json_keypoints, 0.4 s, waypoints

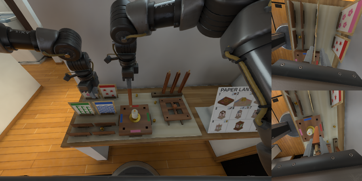R 495 28 299, 1 0 -100, 100 5 0, 19. L 495 227 223, 0 0 -100, 100 -9 0, 24. Base. Head 0 48. Camera 129 -7 657, 67 0 -74, 0 -100 0
{"right": {"points": [494.9, 28.5, 419.0, 475.8, 27.0, 298.9, 515.1, 29.1, 299.1]}, "left": {"points": [494.8, 226.7, 342.8, 516.7, 225.0, 222.8, 473.4, 229.0, 222.8]}, "base": [0.0, 0.0, 0.000], "head": [0.000, 0.836]}

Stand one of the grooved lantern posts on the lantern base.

{"right": {"points": [377.6, 66.0, 400.6, 367.4, 65.4, 280.6, 387.4, 66.5, 280.6]}, "left": {"points": [499.0, 244.5, 318.6, 520.9, 245.2, 198.7, 477.3, 243.3, 198.6]}, "base": [0.1, 0.0, 0.000]}
